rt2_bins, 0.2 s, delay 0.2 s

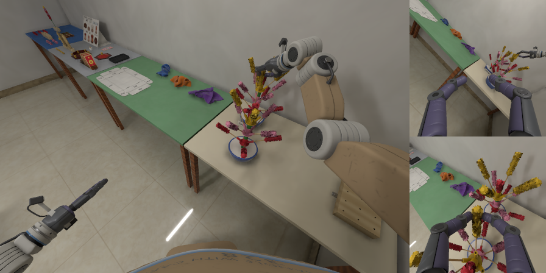R 713 -325 433, 75 4 -66, -10 -98 -17, 14, tips 0 -17 145, 0 14 146. L 347 313 273, 83 -53 -16, -28 -65 71, 41, tips 0 29 146, 0 -29 147. Base. Head -6 49. Camera 93 -7 764, 66 -7 -75, -10 -99 0

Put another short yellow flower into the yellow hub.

0 126 129 125 128 128 128 255 128 128 128 128 128 128 128 128 128 128 128 128 172 128 128 128 128 128 128 128 128 128 128 128
